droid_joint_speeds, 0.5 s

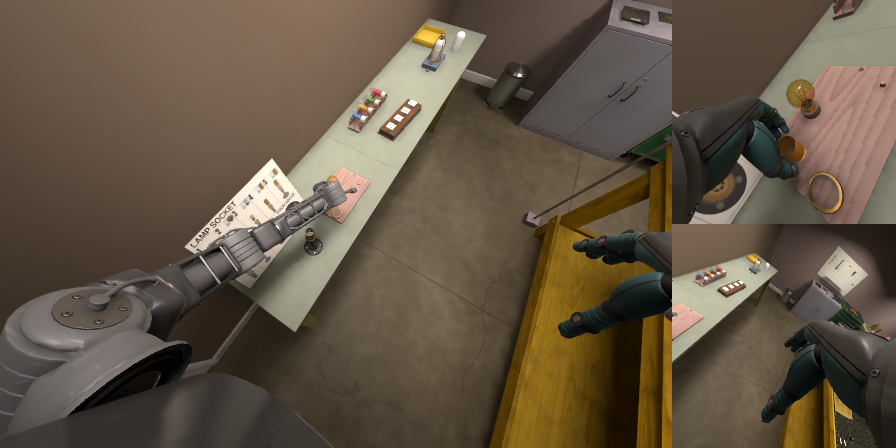R joints 104 60 -69 131 82 -98 69, 421 -185 1467, 0 0 -100, 100 0 0, 96, tips 15 -12 123, 21 106 124, 4 106 125, -13 107 122. L joints 28 17 -27 56 -10 -71 85, 603 360 913, -1 0 -100, -46 -89 1, 50, tips 15 -14 124, 24 -80 126, 6 -80 126, -10 -40 66. Torso joints 605. Base. Camera 210 35 1747, 35 24 -91, 57 -82 0

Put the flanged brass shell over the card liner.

[0.00, 0.00, 0.00, 0.00, 0.00, 0.00, 0.00, 0.00, 0.000, 0.000, 0.000, 0.000, 0.000, 0.000, 0.000, 0.000, 0.000, 0.000, 0.000, 0.000, 0.01, -0.02, -0.01, -0.06, -0.01, 0.04, 0.02, 0.48, 0.000, 0.000, 0.000, 0.000, 0.000, 0.000, 0.000, 0.000, 0.000, 0.000, 0.000, 0.000, 0.000, 0.000, 0.000, 0.000]
